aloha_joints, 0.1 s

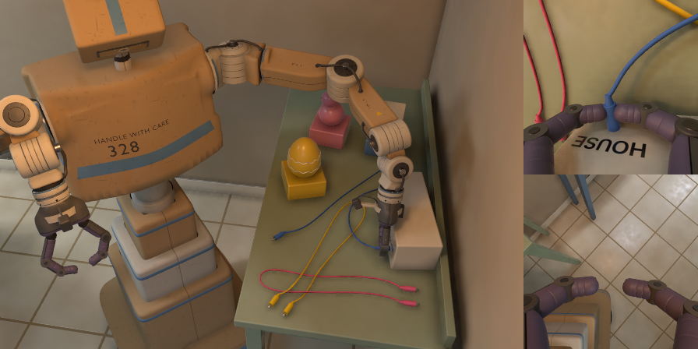R joints 137 39 -98 126 -84 13 -92, 401 -248 263, 44 1 -90, -2 -100 -2, 22, tips 0 -19 130, 0 19 130. L joints 95 46 -110 61 -56 18 70, 530 410 22, 26 -22 -94, -71 61 -34, 5, tips 0 11 128, 0 -11 130. Torso joints 440. Base. Camera 1087 -243 1056, -64 36 -68, 51 86 -2
[1.661, 0.811, -1.921, 1.065, -0.981, 0.315, 1.214, 0.04, 0.000, 0.011, 0.128, 0.000, -0.011, 0.130, 2.386, 0.686, -1.718, 2.196, -1.461, 0.229, -1.612, 0.17, 0.000, -0.019, 0.130, 0.000, 0.019, 0.130, 0.440, 0.000, 0.000, 0.000]

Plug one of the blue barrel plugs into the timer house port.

[1.664, 0.818, -1.917, 1.080, -0.981, 0.307, 1.213, 0.00, 0.000, -0.007, 0.115, 0.000, 0.018, 0.106, 2.387, 0.686, -1.717, 2.198, -1.462, 0.230, -1.611, 0.17, 0.000, -0.020, 0.130, 0.000, 0.019, 0.130, 0.440, 0.000, 0.000, 0.000]
